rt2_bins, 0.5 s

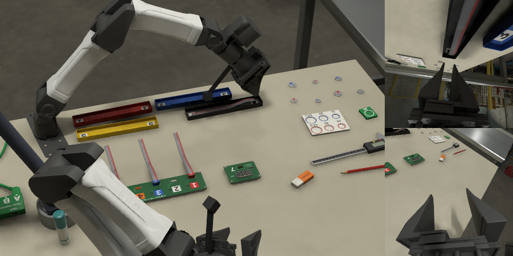R 297 -328 118, 85 32 -42, 50 -76 43, 75. L 613 142 47, 65 -12 -75, 19 98 1, 20. Camera -168 -1044 1149, 33 67 -66, 89 -45 -1

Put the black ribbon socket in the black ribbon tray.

0 128 128 128 128 128 128 0 122 129 144 128 129 128 63
